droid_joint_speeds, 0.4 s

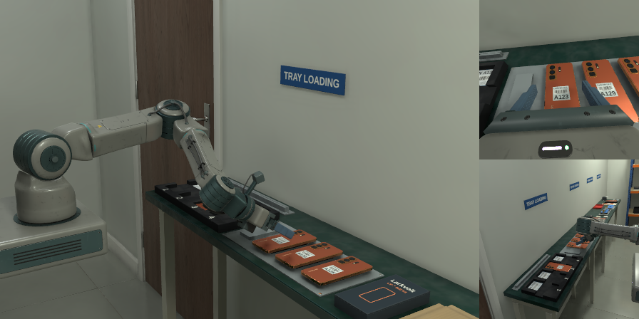R joints -9 81 -71 116 143 89 65, 570 -307 60, 82 -3 -57, -4 -100 0, 90. Torso joints 536. Base. Camera -320 -1430 618, 55 80 -25, 83 -56 0

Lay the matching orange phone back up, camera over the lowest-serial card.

[0.02, 0.09, 0.08, -0.10, 0.10, -0.06, -0.01, 0.18, -0.005, 0.000, 0.000, 0.000]
